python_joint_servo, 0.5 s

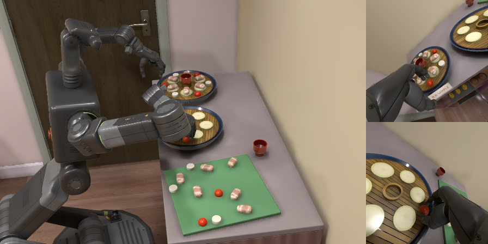R joints 124 36 -110 133 -110 90 -61, 419 -136 59, 0 0 -100, 92 -39 0, 13, tips 15 28 124, 15 67 126, 6 43 70, -10 41 63, -21 39 57. L joints 125 84 -97 132 85 -72 36, 402 297 117, -1 0 -100, -97 26 0, 62, tips 15 -8 124, 24 -85 126, 6 -86 126, -10 -40 66, -22 -39 60. Torso joints 199. Base. Camera 54 -1394 1063, 22 78 -58, 95 -31 -5
right.servo_j([2.171, 0.634, -1.924, 2.316, -1.924, 1.571, -1.071])
right.gripper.move(0.013)
right.move_thumb(0.015, 0.028, 0.124)
right.move_index(0.015, 0.067, 0.126)
right.move_middle(0.006, 0.043, 0.070)
right.move_ring(-0.010, 0.041, 0.063)
right.move_little(-0.021, 0.039, 0.057)
left.servo_j([2.181, 1.471, -1.697, 2.306, 1.475, -1.257, 0.620])
left.gripper.move(0.062)
left.move_thumb(0.015, -0.008, 0.124)
left.move_index(0.024, -0.085, 0.126)
left.move_middle(0.006, -0.086, 0.126)
left.move_ring(-0.010, -0.040, 0.066)
left.move_little(-0.022, -0.039, 0.060)
torso.move(0.199)
base.move(0.000, 0.000, 0.000)

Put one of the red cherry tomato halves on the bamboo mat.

right.servo_j([2.149, 0.621, -1.934, 2.316, -1.945, 1.567, -1.050])
right.gripper.move(0.009)
right.move_thumb(0.015, 0.030, 0.123)
right.move_index(0.015, 0.065, 0.125)
right.move_middle(0.006, 0.044, 0.070)
right.move_ring(-0.010, 0.040, 0.063)
left.servo_j([2.180, 1.471, -1.698, 2.306, 1.475, -1.256, 0.620])
left.move_thumb(0.015, -0.007, 0.124)
left.move_little(-0.021, -0.039, 0.060)
